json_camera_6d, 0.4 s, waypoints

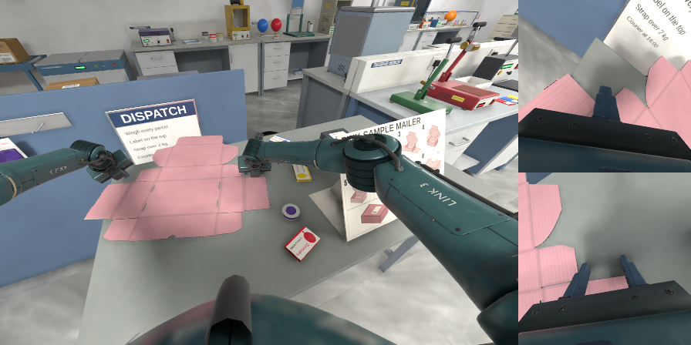R -19 -5 754, -4 26 96, 100 -5 5, 55. L -496 7 716, -18 28 94, 73 -60 32, 0. Base. Head -6 42. Camera 1317, 0 -74 -67
{"right": {"position": [-0.019, -0.005, 0.754], "rotation": [-0.058, -0.964, 0.261, 0.998, -0.046, 0.051], "gripper": 0.055}, "left": {"position": [-0.496, 0.007, 0.716], "rotation": [-0.657, -0.748, 0.099, 0.733, -0.601, 0.318], "gripper": 0.000}, "base": [0.000, 0.000, 0.000], "head": [-0.106, 0.734]}

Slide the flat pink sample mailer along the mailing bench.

{"right": {"position": [-0.019, -0.002, 0.756], "rotation": [-0.059, -0.962, 0.266, 0.998, -0.048, 0.049], "gripper": 0.055}, "left": {"position": [-0.499, 0.020, 0.734], "rotation": [-0.662, -0.745, 0.082, 0.726, -0.609, 0.319], "gripper": 0.000}, "base": [0.000, 0.000, 0.000], "head": [-0.106, 0.734]}
